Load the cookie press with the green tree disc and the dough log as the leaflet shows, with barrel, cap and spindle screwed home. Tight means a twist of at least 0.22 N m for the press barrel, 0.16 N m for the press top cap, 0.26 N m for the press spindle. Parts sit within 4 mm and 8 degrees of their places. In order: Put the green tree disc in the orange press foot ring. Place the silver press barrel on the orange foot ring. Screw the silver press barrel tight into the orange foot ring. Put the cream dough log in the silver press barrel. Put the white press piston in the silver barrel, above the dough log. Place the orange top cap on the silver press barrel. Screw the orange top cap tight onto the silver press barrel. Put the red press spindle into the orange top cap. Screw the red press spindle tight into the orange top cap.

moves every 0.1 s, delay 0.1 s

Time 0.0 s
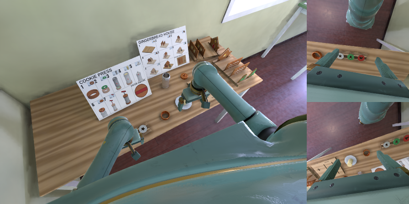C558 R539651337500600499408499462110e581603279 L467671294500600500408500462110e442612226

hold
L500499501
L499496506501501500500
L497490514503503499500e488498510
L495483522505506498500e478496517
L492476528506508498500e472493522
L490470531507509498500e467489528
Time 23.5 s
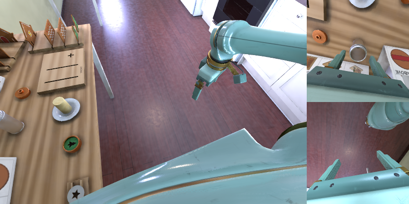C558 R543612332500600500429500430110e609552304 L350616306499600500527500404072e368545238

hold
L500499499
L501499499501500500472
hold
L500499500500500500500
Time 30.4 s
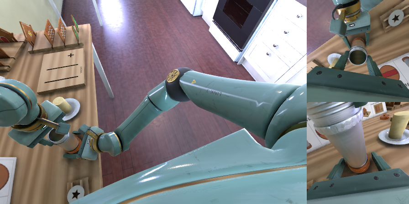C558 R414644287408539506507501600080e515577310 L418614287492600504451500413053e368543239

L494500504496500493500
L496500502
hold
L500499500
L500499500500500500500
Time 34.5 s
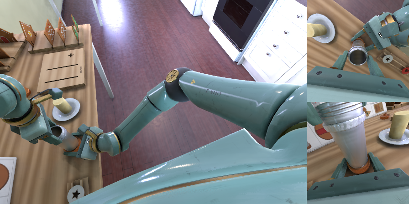C558 R414644287408539506507500600063e514576310 L415616288500600499554500416068e369559233

L500497499500464500500
L501499498500451500500
L501500499500445500500
L501500499500445501500
L501500499500444501500
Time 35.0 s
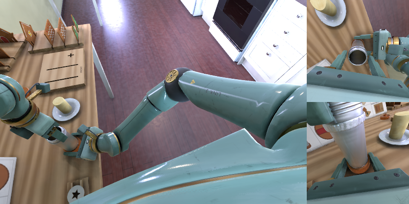C558 R413644287408539507507500600063e514576310 L415615288500600499595499468065e368556233

L501499500500445500500
L501500500500445500500
L500500500500445501500
L501500500500445501500
L501499500500445500500
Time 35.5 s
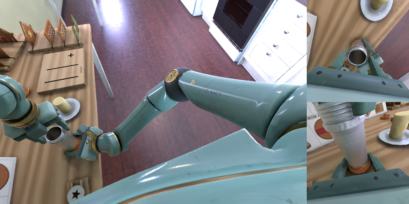C558 R414644287408539507507500600063e514576310 L416615288500600500575500566065e368553234

L500499499500445500500
L500500499500445500500
L500500500500445500500
L500499500499445500500
L500499500499445500500
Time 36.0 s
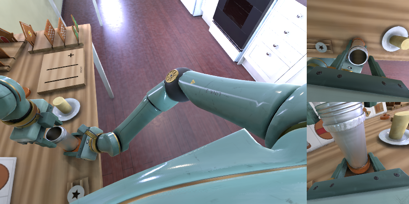C558 R414644287408539507507500600063e514576310 L416616288500600500481500598065e368550235

L501500499500445501500
L501499500500445501500
L501499499500445500500
L500499500500445500500
L500500499499447500500
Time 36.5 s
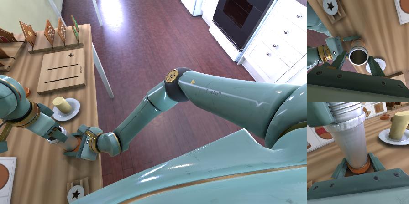C558 R414644287408539507507500600063e514576309 L416615288500600500403500523065e367547236

L500500500500458500500
L501501500500472500479
L501500499500495500500
L501500499500517500500
L500500499500537499500
